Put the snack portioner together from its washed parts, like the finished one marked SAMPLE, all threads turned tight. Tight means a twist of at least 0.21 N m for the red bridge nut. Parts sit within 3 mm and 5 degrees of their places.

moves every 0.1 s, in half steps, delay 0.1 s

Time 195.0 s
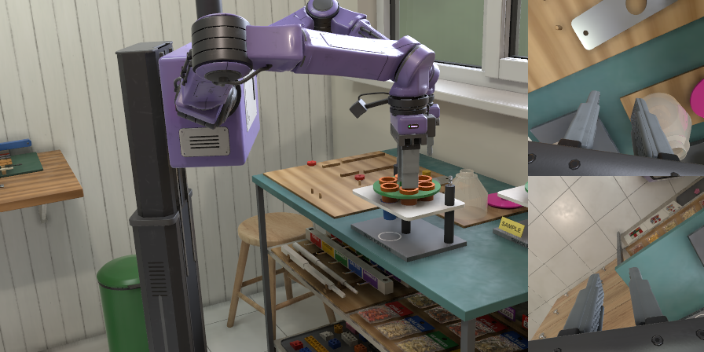C517 R559592529500600500504500600032e481523501 L600622675500600499598500483038e540529719

L540558619502496499500e498552538
L540558619502494499500e499554533
L540556619500494500500
L540556619500494500500
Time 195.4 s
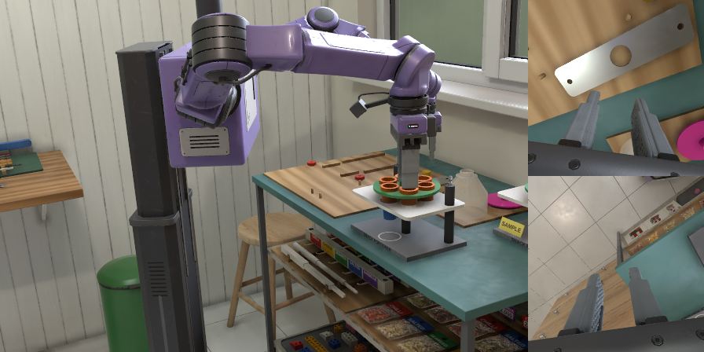C517 R559592529500600500504500600032e481523501 L608634697500600500599500486038e540538725

L540556619
L539554615502496499500
L533546597502496499500
L526536573
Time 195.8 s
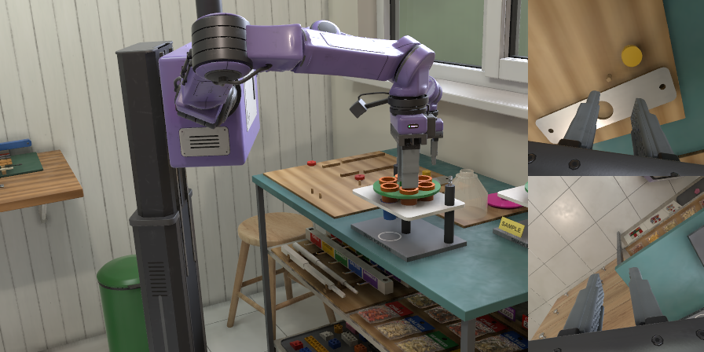C517 R559592529500600500504500600032e481523501 L614642715499600500599501488038e541548725

L516520543
L507508520
hold
hold
